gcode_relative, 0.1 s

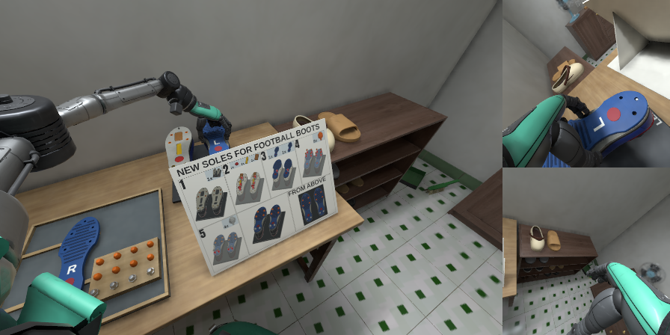R 481 -335 551, 0 0 -100, 100 0 0, 96, tips 15 -12 123, 21 106 124, 4 106 125, -13 107 122, -28 104 102. L 613 359 145, 0 0 -100, -59 81 0, 69, tips 15 -5 125, 24 -88 125, 6 -89 126, -10 -40 66, -21 -39 59. Base. Head 20 39. Camera 128 29 554, 66 27 -71, 34 -94 -4

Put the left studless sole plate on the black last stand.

T2 G91 G1 X-0.4 Y1.1 Z0.1 A0.0 B0.0 C0.0 S68.4
